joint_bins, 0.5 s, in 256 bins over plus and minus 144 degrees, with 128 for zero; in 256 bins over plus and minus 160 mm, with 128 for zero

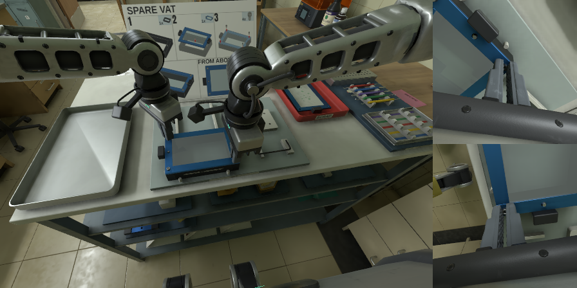R joints 103 34 -110 120 -86 74 -12, 356 -101 64, 0 0 -100, 100 8 0, 6. L joints 98 22 -106 91 98 -77 13, 458 62 62, 0 0 -100, 81 58 0, 7. Torso joints 393. Base. Head -10 50. Camera 116 -13 411, 63 -11 -77, -17 -99 0

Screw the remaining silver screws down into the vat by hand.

129 128 127 128 128 127 185 0 127 128 130 128 127 127 71 0 128 128 128 128 128 128
